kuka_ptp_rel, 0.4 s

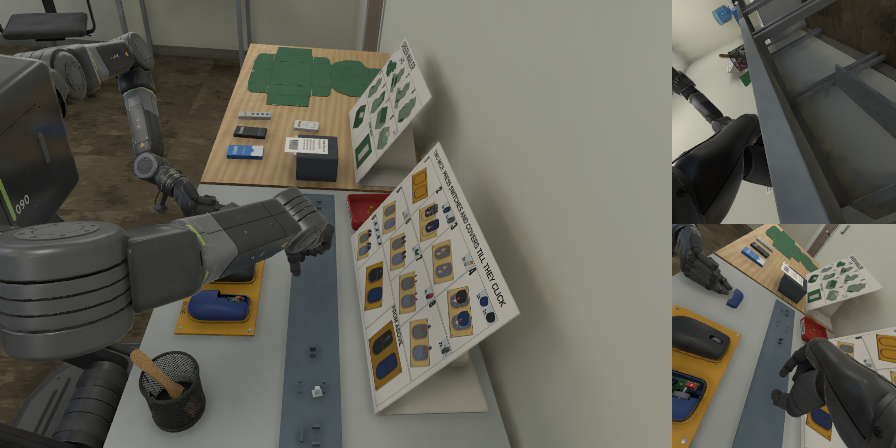R joints 111 23 -121 87 132 -35 -38, 511 -5 903, 0 1 -100, 21 98 1, 11, tips 15 28 124, 15 65 125, 6 44 75, -10 40 66, -21 39 60. L joints 15 80 -76 131 -90 -40 52, 338 227 812, 97 5 -23, -5 100 -2, 1, tips 15 -35 125, 16 -58 126, 6 -43 74, -10 -40 66, -21 -39 59. Torso joints 250. Base. Camera 525 -576 1493, 6 76 -65, 100 -2 7

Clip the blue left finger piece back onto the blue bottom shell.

R: GRIP(11.3)
L: PTP_REL {A1 4.35, A2 5.75, A3 3.47, A4 5.75, A5 17.41, A6 11.46, A7 -3.85}
L: GRIP(33.8)
L: SET_thumb({thumb_x -0.8, thumb_y 22.6, thumb_z 0.1})
L: SET_index({index_x -0.6, index_y -22.9, index_z -0.1})
